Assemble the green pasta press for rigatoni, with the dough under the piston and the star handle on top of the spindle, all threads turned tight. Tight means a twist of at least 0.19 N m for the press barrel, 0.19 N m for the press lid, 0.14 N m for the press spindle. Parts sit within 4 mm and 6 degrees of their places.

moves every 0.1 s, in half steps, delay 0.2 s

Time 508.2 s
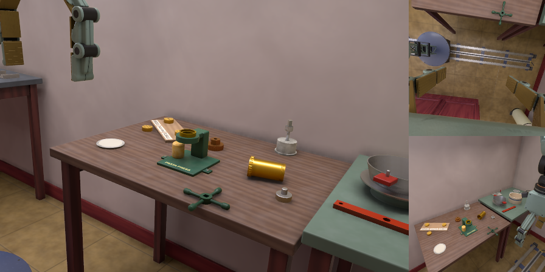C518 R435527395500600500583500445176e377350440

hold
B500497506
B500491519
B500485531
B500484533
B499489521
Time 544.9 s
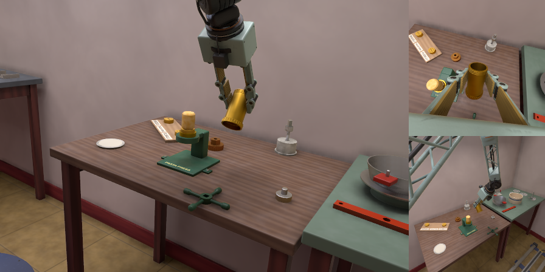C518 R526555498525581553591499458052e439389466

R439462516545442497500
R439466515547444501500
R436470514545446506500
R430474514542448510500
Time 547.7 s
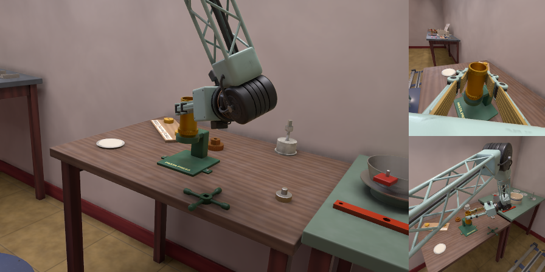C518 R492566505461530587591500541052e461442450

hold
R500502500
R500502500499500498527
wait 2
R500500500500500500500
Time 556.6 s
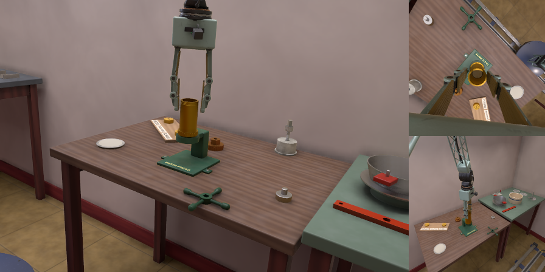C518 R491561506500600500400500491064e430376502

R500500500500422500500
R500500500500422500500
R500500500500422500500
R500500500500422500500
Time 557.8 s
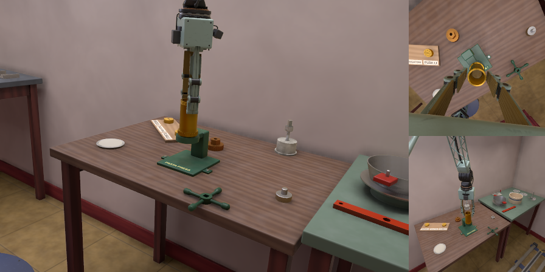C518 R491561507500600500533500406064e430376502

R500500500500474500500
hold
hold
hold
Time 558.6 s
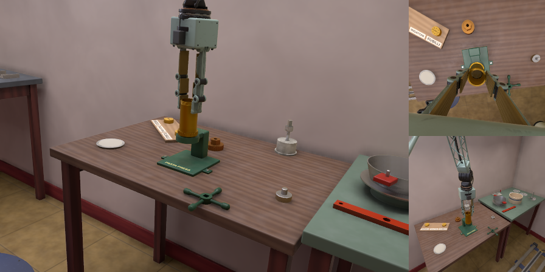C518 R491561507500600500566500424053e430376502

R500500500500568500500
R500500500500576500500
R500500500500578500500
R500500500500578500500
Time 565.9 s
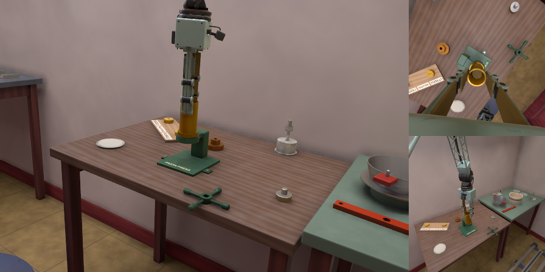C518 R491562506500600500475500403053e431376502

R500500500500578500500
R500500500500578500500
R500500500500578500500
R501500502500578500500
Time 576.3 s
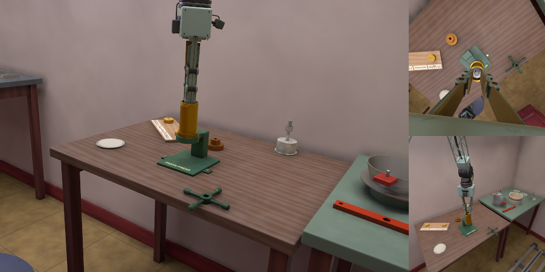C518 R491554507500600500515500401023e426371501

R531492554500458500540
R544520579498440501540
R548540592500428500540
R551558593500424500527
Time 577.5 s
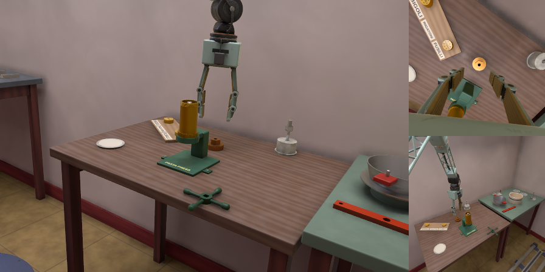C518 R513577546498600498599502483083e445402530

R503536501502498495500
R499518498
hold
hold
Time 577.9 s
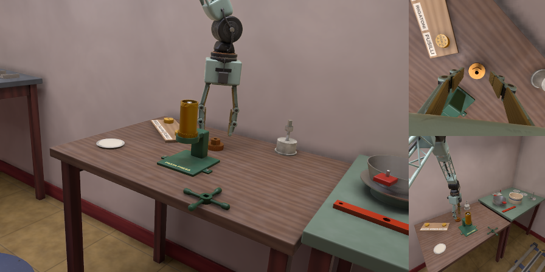C518 R515593550499600499600501503083e450412532

hold
R500516500
R500532500
R500540500
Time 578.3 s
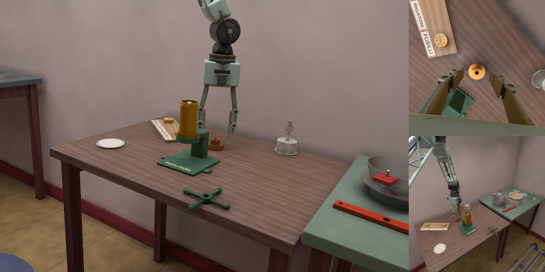C518 R515594550500600500600500503083e450412532

R500538500
R500530500
R500524500500500500470
R500514500
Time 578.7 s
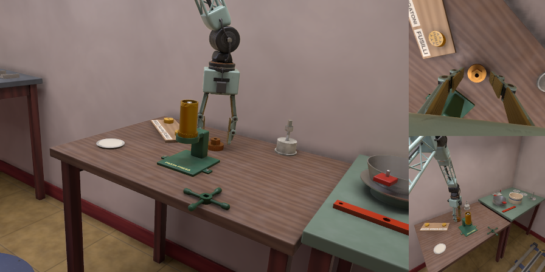C518 R515601550500600500600500503083e453418533

hold
hold
hold
hold
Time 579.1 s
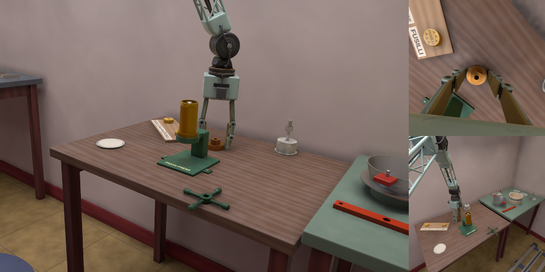C518 R515605550499600500600501503065e454421533

R500494500
R500474500
R499448498502496499500
R494418492500474500500
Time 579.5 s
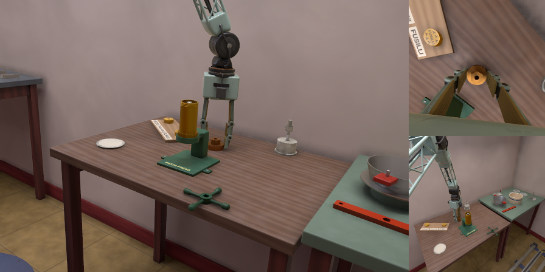C518 R515605550500600500600500503061e454421533

R492396482500452500500
R484384470499438503500
R477388458500434504500
R469396446500432504500
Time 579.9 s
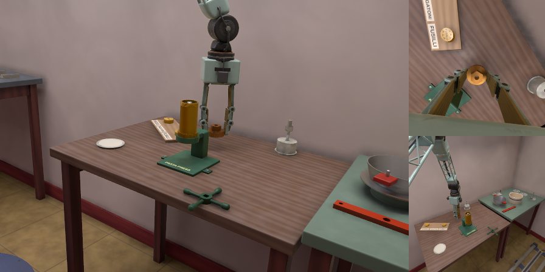C518 R514588548502600500598498522061e448407530

R465400437499432503500
R461406428497434503500
R458414422497434503500
R455424415497432503500
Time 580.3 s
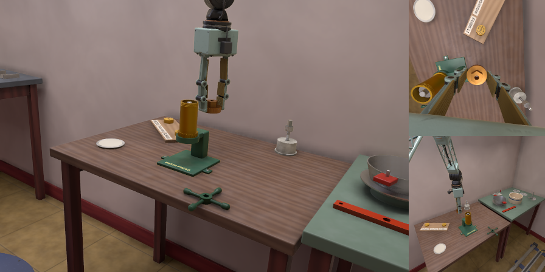C518 R508565537502600501574498567061e437386521

R451432410497432503500
R455452415497442503500
R459474424497456503500
R471502445497474503500
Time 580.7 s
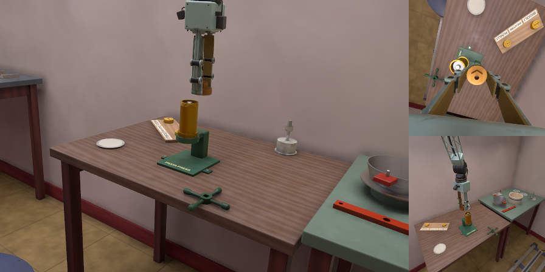C518 R498548519502600501531498595061e425370508

R483522468497490503500
R494532487
R498528496
R498514501
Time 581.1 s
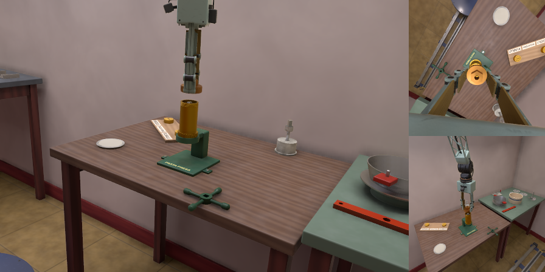C518 R492547507501600501510499600061e422367501

hold
hold
hold
R500504500
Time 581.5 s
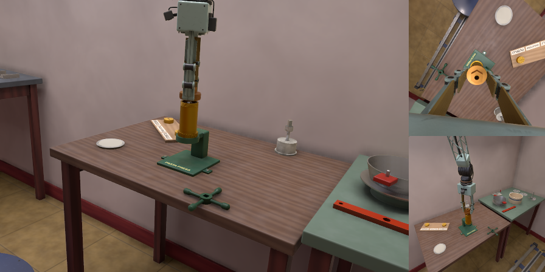C518 R491551507500600500510500600061e424369501

R499510498
R499512498497500499500
R500510500
R501508502
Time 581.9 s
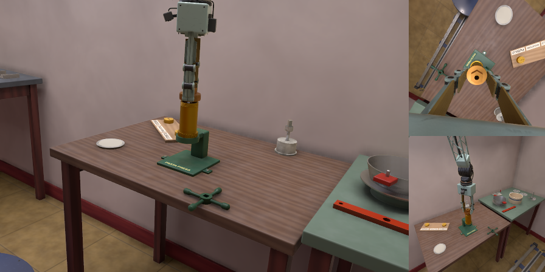C518 R491552506500600500510500600061e425370501

R500510500
hold
hold
R500502500500526500500
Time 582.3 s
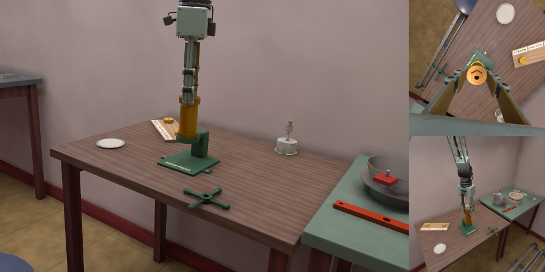C518 R491554507500600499510501600062e426371502

R500502500500554500500
R500502500500570500500
R500502500500578500500
R500502500500580500500
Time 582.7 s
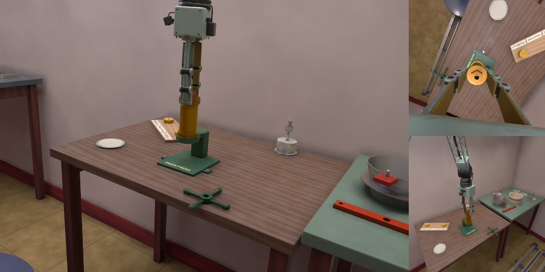C518 R491554507500600499530501595061e426371502

R500502500500580500500
R500502500500580500500
R500502500500580500500
R502502499500580500500
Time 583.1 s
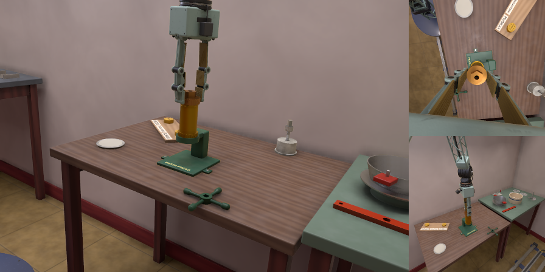C518 R491555507500600499579501561061e427372502

R502502499500580500500
R500502500500580500500
R500502500500578500500
R502502499500580500500
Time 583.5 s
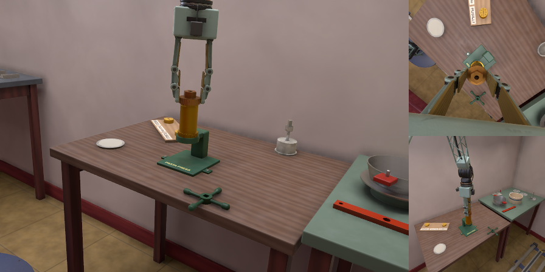C518 R491555506499600499600501504061e427372502

R502502499500580500500
R502502499500580500500
R502502499500578500500
R502502499500580500500
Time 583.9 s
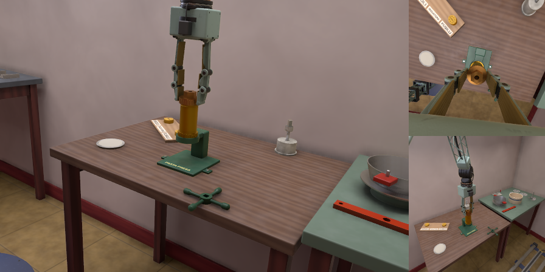C518 R491555506499600500588501452061e427372501

R502502499500580500500
R502502499500580500500
R502502499500580500500
R502502499500580500500
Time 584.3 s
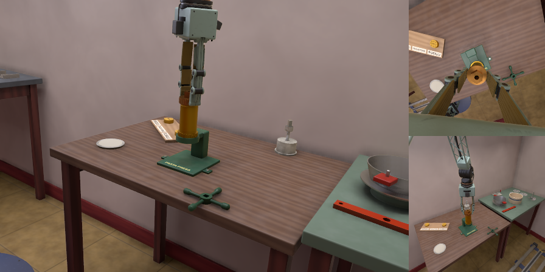C518 R491555506499600501537501407061e427372501

R502502499500580500500
R502502499500578500500
R502502499500580500500
R500502500500580500500
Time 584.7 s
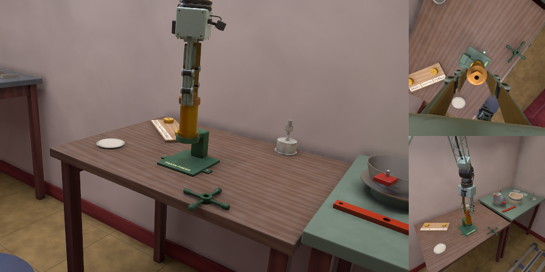C518 R491555506499600501476501403061e427372501

R500502500500578500500
R500502500500580500500
R500502500500580500500
R500502500500580500500
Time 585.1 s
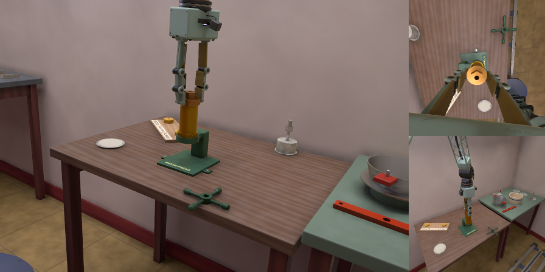C518 R491555506500600501425501434061e427372501

R500502500500578500500
R500502500500578500500
R500502500500576500500
R500502500500576500500
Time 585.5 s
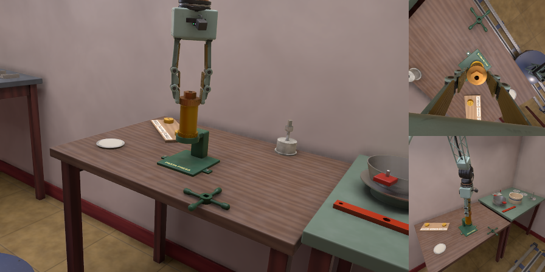C518 R491555506501600501402501483061e427372501

R500502500500576500500
R500502500500576500500
R500502500500576500500
R500502500500576500500
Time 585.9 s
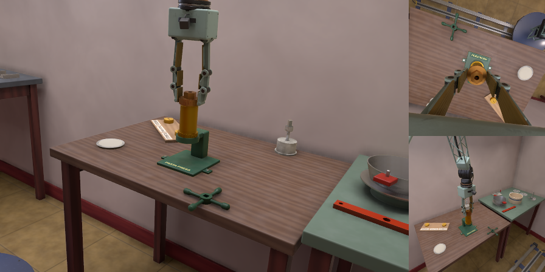C518 R491555506501600500409501541061e427372501

R500502500500574500500
R502502499500564500500
R502502499500550500512
R502502499500530500500
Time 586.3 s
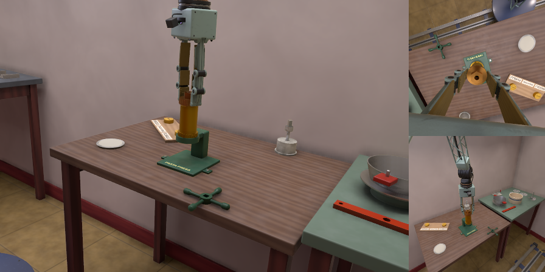C518 R491555506501600500446501584061e427372502

hold
hold
R500500500500496500500
R500500500500474500500
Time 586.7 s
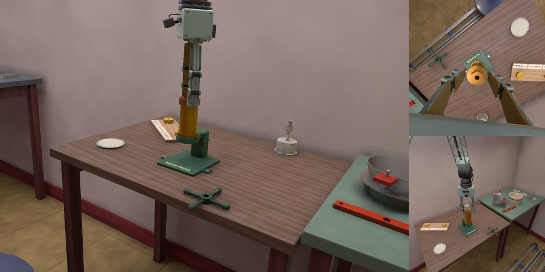C518 R491556506500600499476501597074e427372502

R500500500500448500500
R500500500500432500500
R500500500500424500500
R500500500500424500500
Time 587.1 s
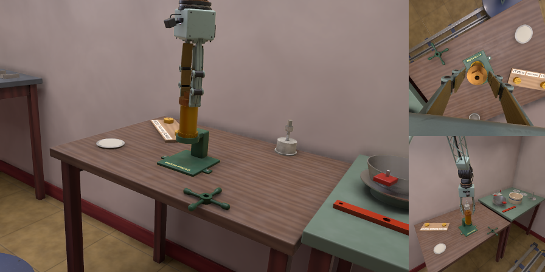C518 R491556506500600500457501590073e427372502

R500500500500424500500
R500500500500424500500
R500500500500422500500
R500498500500422500500
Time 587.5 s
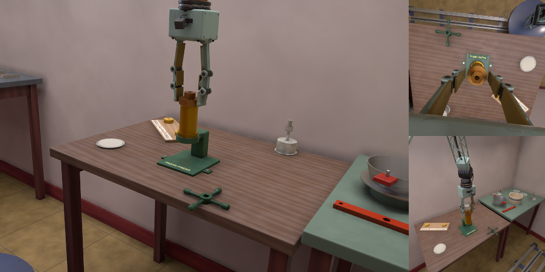C518 R491556506501600500414501551073e427372502

R500498500500420500500
R498500501500420500500
R500500500500420500500
R500500500500420500500
